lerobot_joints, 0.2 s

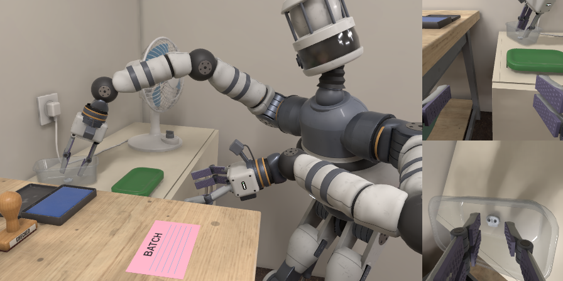R joints 150 9 -13 55 6 -45 89, 643 -368 46, 39 -11 -91, -88 25 -41, 33. L joints 108 35 88 133 15 61 78, 455 -46 67, 72 -60 -35, -64 -77 0, 107. Torso joints 360. Camera 792 513 387, -54 -79 -29, -83 55 4
{"right_j1.pos": 149.6, "right_j2.pos": 9.0, "right_j3.pos": -12.6, "right_j4.pos": 55.0, "right_j5.pos": 6.4, "right_j6.pos": -45.4, "right_j7.pos": 88.8, "right_grip.pos": 28, "left_j1.pos": 107.7, "left_j2.pos": 34.6, "left_j3.pos": 88.5, "left_j4.pos": 133.3, "left_j5.pos": 15.3, "left_j6.pos": 61.3, "left_j7.pos": 78.1, "left_grip.pos": 89, "t1.pos": 360.1}

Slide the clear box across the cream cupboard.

{"right_j1.pos": 152.8, "right_j2.pos": 3.5, "right_j3.pos": -16.0, "right_j4.pos": 60.6, "right_j5.pos": 7.8, "right_j6.pos": -44.4, "right_j7.pos": 97.9, "right_grip.pos": 28, "left_j1.pos": 107.7, "left_j2.pos": 34.6, "left_j3.pos": 88.5, "left_j4.pos": 133.3, "left_j5.pos": 15.3, "left_j6.pos": 61.3, "left_j7.pos": 78.1, "left_grip.pos": 89, "t1.pos": 360.1}
